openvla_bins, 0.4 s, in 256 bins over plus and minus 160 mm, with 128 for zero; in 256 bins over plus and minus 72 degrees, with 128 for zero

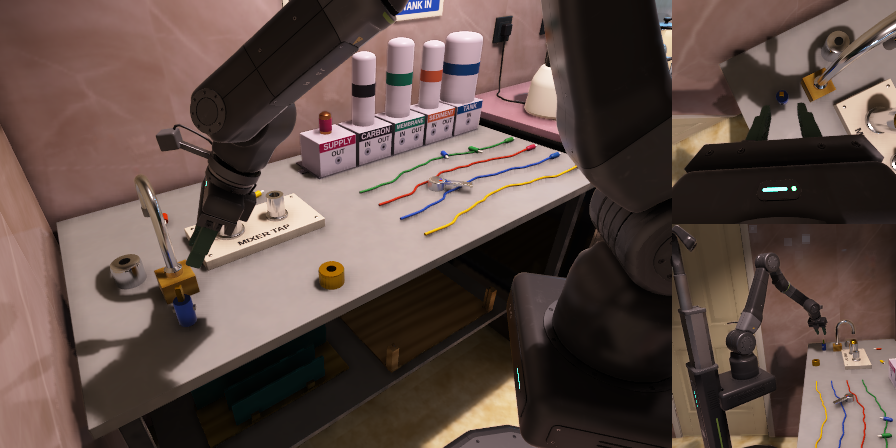R -204 37 602, -48 78 39, -21 -54 82, 38. Camera 485, -3 -84 -54

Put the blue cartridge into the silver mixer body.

118 138 138 127 132 131 88
